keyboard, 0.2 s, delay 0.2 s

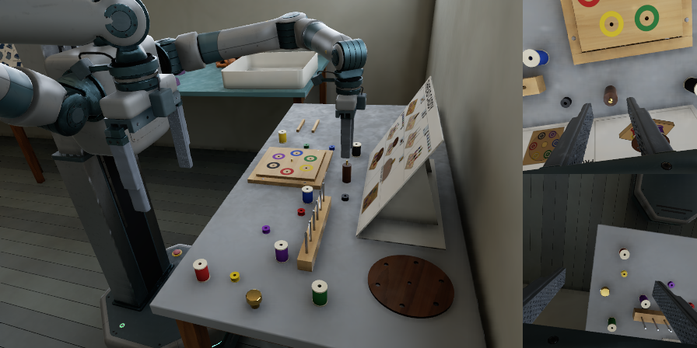R -196 304 531, 0 100 0, 33 0 95, 128. L 197 476 923, 0 100 0, 33 0 95, 50. Base. Camera 583, -5 50 86, 100 10 0

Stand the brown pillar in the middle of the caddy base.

L> f17 w1
